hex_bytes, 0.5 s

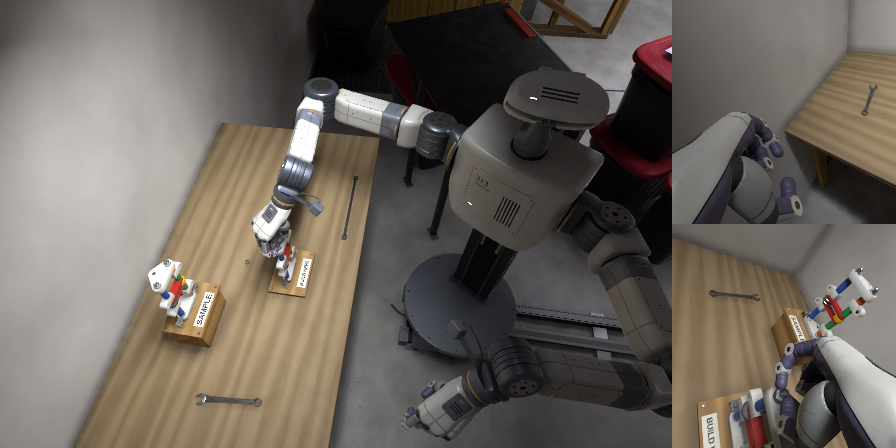R -193 961 575, 2 100 -6, -77 -2 -64, 0, tips 10 34 107, 25 53 109, 7 45 74, -10 41 67, -22 40 60. L 118 879 174, -28 93 23, 71 4 71, 14, tips 17 -26 107, 17 -68 108, 6 -43 74, -10 -40 66, -22 -39 60. Base. Camera 1157, -3 83 56, 100 4 0

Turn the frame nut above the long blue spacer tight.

800800800800800800FFF8447E87FE7D080D7F2800800800800800800800800800800800800800800800DA6800800800800800800800800800800800800800800800800800800
